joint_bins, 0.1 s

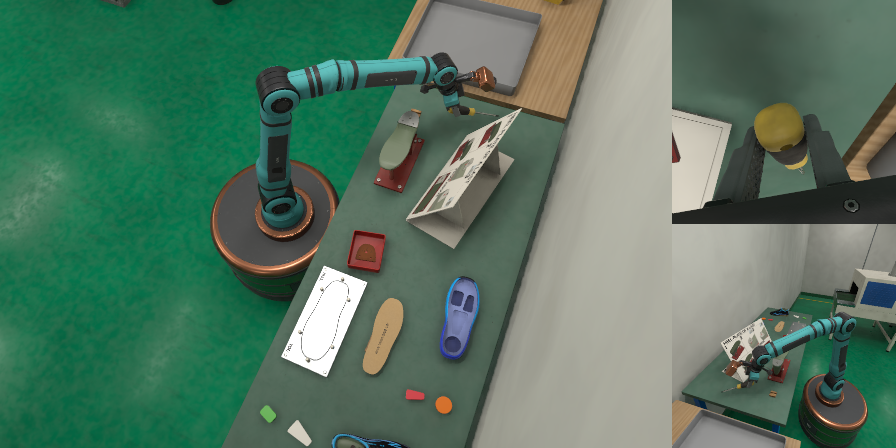R joints -34 7 100 -7 55 18, 678 389 77, 31 10 -95, -33 95 -1, 33. Base. Camera 750 -811 1588, -21 38 -90, 95 31 -9

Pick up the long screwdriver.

133 134 115 133 151 98 65 128 128 128
